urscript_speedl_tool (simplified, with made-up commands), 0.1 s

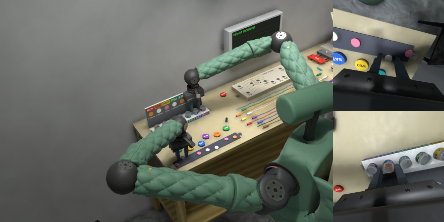R 16 1218 1597, 0 100 -1, -88 0 -47, 35. L -73 1261 1260, 0 100 0, -88 0 -47, 35. Base. Camera 1279, -7 61 79, 99 12 0

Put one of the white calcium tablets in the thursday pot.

right: speedl(in_tool([0.003, 0.001, -0.005, 0.00, 0.00, 0.00]), a=5)
right: rq_move(175)
left: speedl(in_tool([0.000, 0.000, 0.000, 0.00, 0.00, 0.00]), a=5)
left: rq_move(175)
set_base([0.000, 0.000, 0.00])
